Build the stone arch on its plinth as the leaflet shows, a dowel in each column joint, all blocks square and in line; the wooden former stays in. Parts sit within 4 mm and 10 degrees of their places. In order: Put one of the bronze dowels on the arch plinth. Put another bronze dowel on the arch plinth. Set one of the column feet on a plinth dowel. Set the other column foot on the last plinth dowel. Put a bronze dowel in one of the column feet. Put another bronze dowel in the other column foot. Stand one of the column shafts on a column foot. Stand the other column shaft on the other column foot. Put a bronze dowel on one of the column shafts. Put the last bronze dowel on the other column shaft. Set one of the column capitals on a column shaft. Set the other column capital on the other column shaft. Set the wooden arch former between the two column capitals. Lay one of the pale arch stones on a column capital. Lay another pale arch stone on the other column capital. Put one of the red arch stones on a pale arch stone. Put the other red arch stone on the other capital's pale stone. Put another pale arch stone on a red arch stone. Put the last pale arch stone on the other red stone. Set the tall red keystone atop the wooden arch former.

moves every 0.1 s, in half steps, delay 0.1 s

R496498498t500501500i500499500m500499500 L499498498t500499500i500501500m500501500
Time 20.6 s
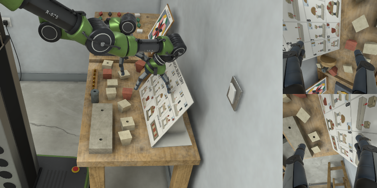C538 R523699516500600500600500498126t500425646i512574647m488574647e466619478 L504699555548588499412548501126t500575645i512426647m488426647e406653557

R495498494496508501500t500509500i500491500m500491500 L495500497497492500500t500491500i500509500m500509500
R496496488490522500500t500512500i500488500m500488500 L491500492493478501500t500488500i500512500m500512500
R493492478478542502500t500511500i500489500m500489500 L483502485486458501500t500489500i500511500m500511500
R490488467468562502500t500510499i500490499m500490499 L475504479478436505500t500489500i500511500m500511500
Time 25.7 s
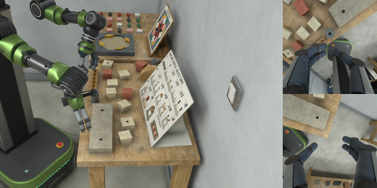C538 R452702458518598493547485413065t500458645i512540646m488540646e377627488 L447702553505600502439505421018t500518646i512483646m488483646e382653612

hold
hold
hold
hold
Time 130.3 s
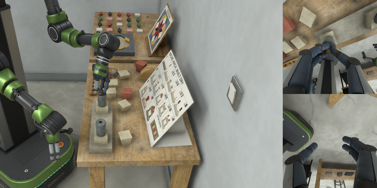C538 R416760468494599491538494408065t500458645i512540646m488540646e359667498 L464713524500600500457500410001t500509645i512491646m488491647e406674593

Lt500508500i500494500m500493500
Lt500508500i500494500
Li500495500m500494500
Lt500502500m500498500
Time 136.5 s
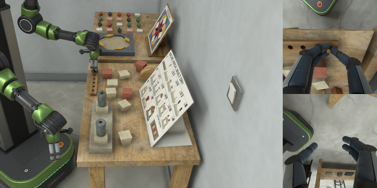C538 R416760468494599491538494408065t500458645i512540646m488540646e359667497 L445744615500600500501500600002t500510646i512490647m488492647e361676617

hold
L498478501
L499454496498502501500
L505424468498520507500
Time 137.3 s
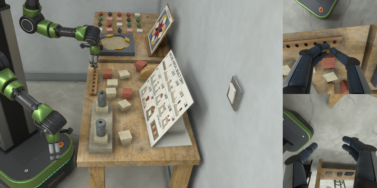C538 R416760468494599491538494408065t500458645i512540646m488540646e359667497 L446731607494600499517502599000t500508646i512491646m488491647e365677618

L525424335485580520500
L523432329482580516500
L522436325483578514500
L524440323483576511500
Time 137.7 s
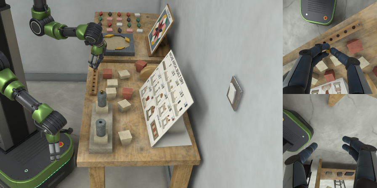C538 R416760468494599491538494408065t500458645i512540646m488540646e359667497 L451718580482598498558513580000t500508646i512491646m488491647e382679613

L524442321483572508500
L524444321484570505500
L524446321484568502500
L524448321484568500500
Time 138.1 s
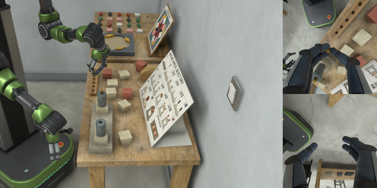C538 R416760468494599491538494408065t500458645i512540646m488540646e359667497 L454711556477597498581520556000t500508646i512491646m488491647e392678604

L526452319485566497500
L527456318487564493500
L530460318486562488500
L532464317486562483500
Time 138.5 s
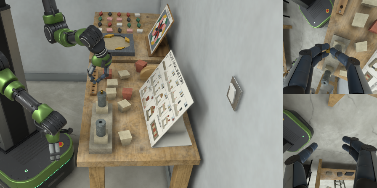C538 R416760468494599491538494408065t500458645i512540646m488540646e359667498 L458703529477597500595522523000t500508646i512491646m488491647e403674588

L532468317487562480500
L535478318487562477500
L534490320489562476500
L533510334490560475500
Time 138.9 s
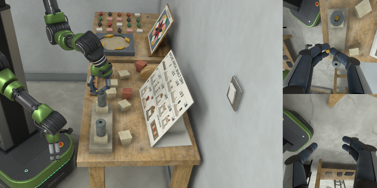C538 R416760468494599491538494408065t500458645i512540646m488540646e359667498 L464699498487599501598513486000t500508646i512491646m488491647e410664568

L527530357494556477500
L517546402496540482500
L511552446
L504540479498510494500
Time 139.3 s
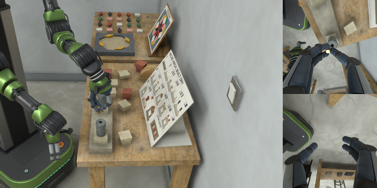C538 R416760468494599491538494408065t500458645i512540646m488540646e359667498 L469702478497600501592503461000t500508646i512491646m488491647e412658560

hold
L500510500498502497500
hold
hold
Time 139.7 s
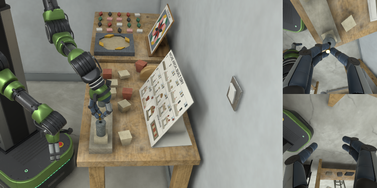C538 R416760468494599491538494408065t500458645i512540646m488540646e359667498 L469707475500600501590500457000t500508646i512491646m488491647e412657559

hold
L500498503
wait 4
L500502503498500501500
L502506503
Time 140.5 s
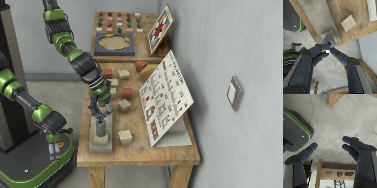C538 R416760468494599491538494408065t500458645i512540646m488540646e359667498 L469707475500600500590500457000t500508646i512491646m488491647e412658559

L504510505
L505510506500500503500
L502510506
L501510504
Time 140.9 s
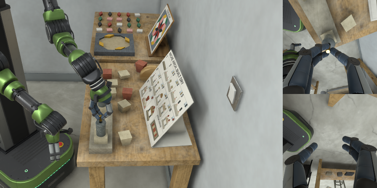C538 R416760468494599491538494408065t500458645i512540646m488540646e359667498 L470709476499600500590501457000t500508646i512491646m488491647e413658559

L500512503
L500512503
L498512501
L498510501
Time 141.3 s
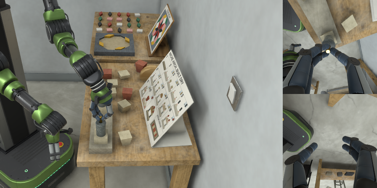C538 R416760468494599491538494408065t500458645i512540646m488540646e359667498 L470711476499600500590501457000t500508646i512491646m488491647e413658559

L497512502
L498510504
L498508504
hold
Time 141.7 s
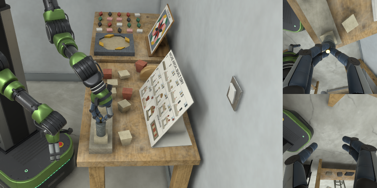C538 R416760468494599491538494408065t500458645i512540646m488540646e359667498 L470713476499600500590501457000t500508646i512491646m488491647e413658560

hold
hold
hold
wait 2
Lt500500499i500501499m500500499
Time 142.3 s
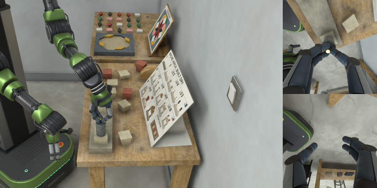C538 R416760468494599491538494408065t500458645i512540646m488540646e359667498 L470713476499600500590501457000t500508646i512491646m488491647e412658560

Lt500505500i500497500m500496500
Lt500508500i500494500m500493500
Lt500508500i500493500m500493500
Lt500505500i500494500m500494500
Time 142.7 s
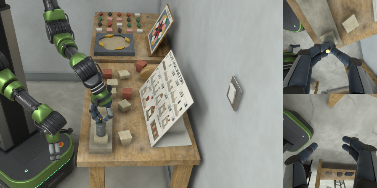C538 R416760468494599491538494408065t500458645i512540646m488540646e359667498 L470713476499600500590501457009t500514645i512487646m488487646e412658560

Li500497500m500498500
Li500499500
Li500501500
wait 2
L498478501t500509500i500491500m500491500
L500458510498500501500t500517500i500482500m500483500
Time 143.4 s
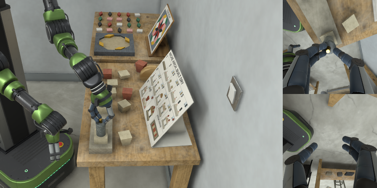C538 R416760468494599491538494408065t500458645i512540646m488540646e359667498 L470713476499600500590501457018t500518645i512483646m488483646e412658560

L500446548501494507500t500525500i500475500m500475500
L500450597503488513500t500522500i500478500m500478500
L500468642505482519500t500514500
L500486668506480521500
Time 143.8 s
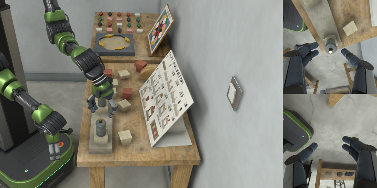C538 R416760468494599492538494408065t500458645i512540646m488540646e359667498 L470706486494600500592506461068t500544646i512458647m488458647e412662566

L501504682509478521500
L499516686509478518500
L499524686508478514500
L499530686507478509500
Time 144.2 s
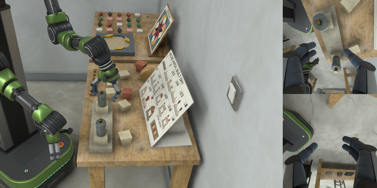C538 R416760468494599491538494408065t500458645i512540646m488540646e359667498 L470707514484599502595516472072t500545646i512456646m488456646e408671582

L502536687505476503500
L503540686506476498500
L505546684505474493500
L505548682504472489500
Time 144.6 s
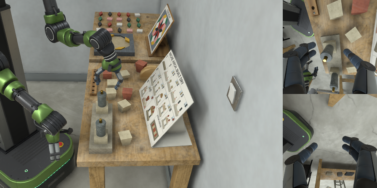C538 R416760468494599491538494408065t500458645i512540646m488540646e359667498 L471712538483599502597517483072t500545646i512456646m488456646e402675594

L506552679503470485500
L505556677504470482500
L504566670502468480500
L502574658501470479500
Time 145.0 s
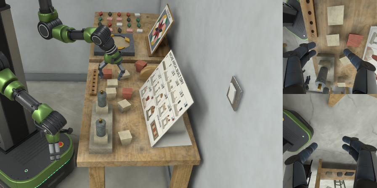C538 R416760468494599491538494408065t500458645i512540646m488540646e359667497 L472721569491600501600509501072t500545646i512456646m488456646e386679611

L500574620501476482500
L499568580499484486500
L498548542
hold
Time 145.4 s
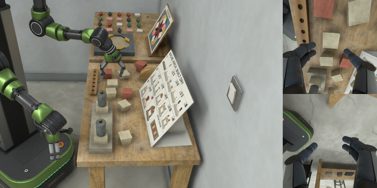C538 R416760468494599491538494408065t500458645i512540646m488540646e359667497 L473732584499600500599501511072t500545646i512456646m488456646e376678615

hold
L498502501
hold
hold
hold
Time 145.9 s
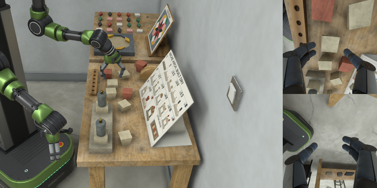C538 R416760468494599491538494408065t500458645i512540646m488540646e359667497 L473734585500600500599500512072t500545646i512456646m488456646e375678615

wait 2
L500518500t500499500i500501500m500501500
L499536498t500494499i500505500m500505500
L499552498t500499500i500502500m500501500
L499554498t500492499i500507500m500506500
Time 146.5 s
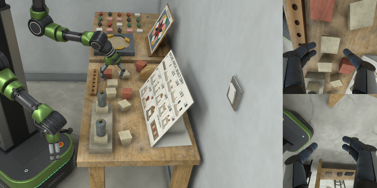C538 R416760468494599491538494408065t500458645i512540646m488540646e359667497 L473738585500600500599500512067t500542645i512459646m488458646e375678615

L500552500t500500501i500501500m500501500
L498544501
L498530501t500502500
hold
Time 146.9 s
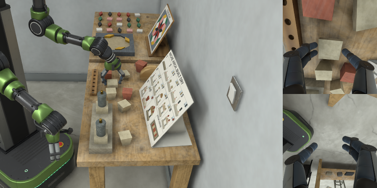C538 R416760468494599491538494408065t500458645i512540646m488540646e359667497 L473745585500600500599500512065t500542646i512460646m488460646e376678615

hold
Lt500496500i500504500m500504500
Lt500495500i500505500m500505500
Lt500495500
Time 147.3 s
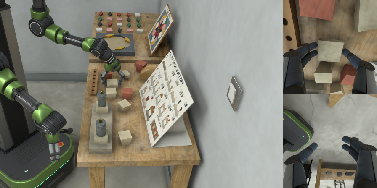C538 R416760468494599491538494408065t500458645i512540646m488540646e359667497 L473746585500600500599500512062t500540645i512461646m488461647e376678615

Lt500495500i500505500m500505500
Lt500495500i500505500m500505500
Lt500497500i500502500m500502500
Lt500491498i500506499m500506499
Lt500486497i500511498m500511498
Lt500484497i500512498m500512498
Lt500484497i500513498m500513498
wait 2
L497480500m500513498
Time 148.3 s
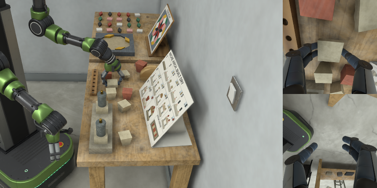C538 R416760468494599491538494408065t500458645i512540646m488540646e359667497 L473746585500600500599500512053t500535645i512465646m488465646e376678615

L498456497502500499500
L498418484507498502500
L494388467512496506500
L491372433
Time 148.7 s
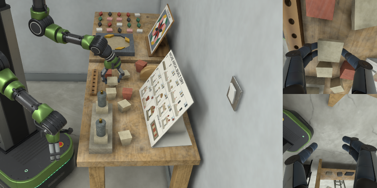C538 R416760468494599491538494408065t500458645i512540646m488540646e359667497 L473737583499600503599501512053t500535645i512465646m488465647e377679615

L487370403508498507500
L485376377501502504500
L482384361497504502500
L481392352494504502500
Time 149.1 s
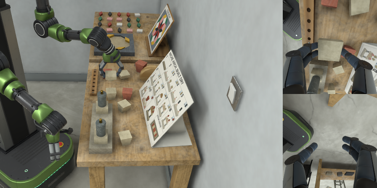C538 R416760468494599491538494408065t500458645i512540646m488540646e359667497 L471718567497600505599502513053t500535645i512465646m488465647e385679610

L478398346491504502500
L476406343490504500500
L475416342489504499500
L474438347492504496500
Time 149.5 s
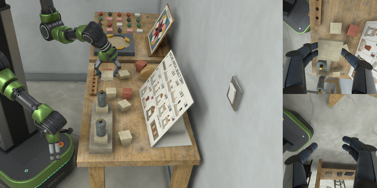C538 R416760468494599491538494408065t500458645i512540646m488540646e359667497 L469705546497600502599503511053t500535645i512465646m488465647e393678603

L475464362496504495500
L479498402499504496500
L487522444
L493526478
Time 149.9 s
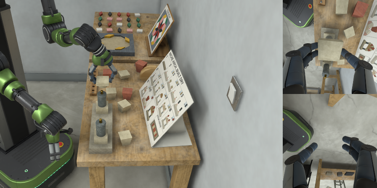C538 R416760468494599491538494408065t500458645i512540646m488540646e359667498 L465701526500600500600500508053t500535645i512465646m488465647e400675590

hold
hold
hold
hold
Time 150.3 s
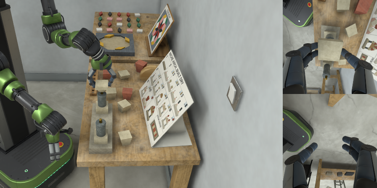C538 R416760468494599491538494408065t500458645i512540646m488540646e359667498 L465704525500600500600500508053t500535645i512465646m488465647e399675590

hold
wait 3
L498500501
L498504501501500502500
L498508501
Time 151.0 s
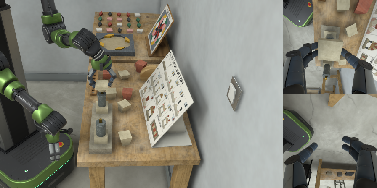C538 R416760468494599491538494408065t500458645i512540646m488540646e359667498 L465704525500600500600500508053t500535645i512465646m488465647e399675590

L498510501
L498512501
L498512501
L498512501
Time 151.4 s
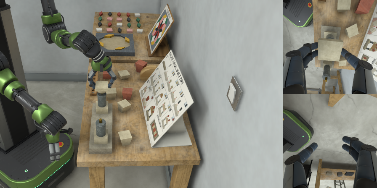C538 R416760468494599491538494408065t500458645i512540646m488540646e359667498 L465706525499600500600501508053t500535645i512465646m488465647e399675590

L498512501
L498512501
L498512501
L498512501
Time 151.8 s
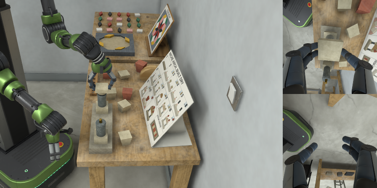C538 R416760468494599491538494408065t500458645i512540646m488540646e359667498 L465708525499600500600501508053t500535645i512465646m488465647e399675591

L498510501
L498508501
hold
hold
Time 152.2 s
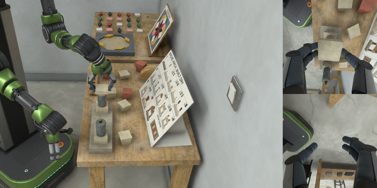C538 R416760468494599491538494408065t500458645i512540646m488540646e359667498 L465710525499600500600501508054t500535645i512465646m488465646e399675591

hold
L498502501t500487497i500511498m500511498
Lt500495499i500505499m500505499
Lt500501500i500499500m500499500
Lt500502500i500498500m500498500
Lt500503500i500497500m500497500
Lt500504500i500496500m500496500
Lt500507500i500493500m500494500
Li500495500
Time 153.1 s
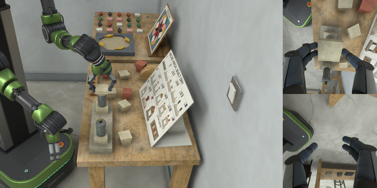C538 R416760468494599491538494408065t500458645i512540646m488540646e359667497 L465710525499600500600501508059t500538645i512462646m488462646e399675591

hold
hold
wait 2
L498480501
L499462506t500502500i500498500m500498500
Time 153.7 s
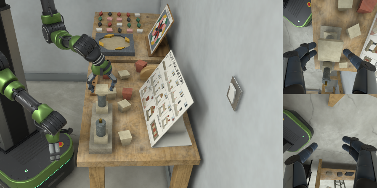C538 R416760468494599491538494408065t500458645i512540646m488540646e359667498 L465710525499600500600501508070t500544645i512457646m488457646e399675591

L505446526498498504500
L515444554498496507500
L528466597499492508500
L538494633500488510500
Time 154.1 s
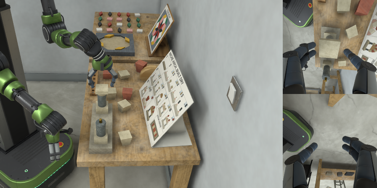C538 R416760468494599491538494408065t500458645i512540646m488540646e359667497 L466703529497600499600503509073t500546645i512456646m488456646e399676592

L544524659503484510500
L545540668505482506500
L545550671505482503500
L544554669506482501500
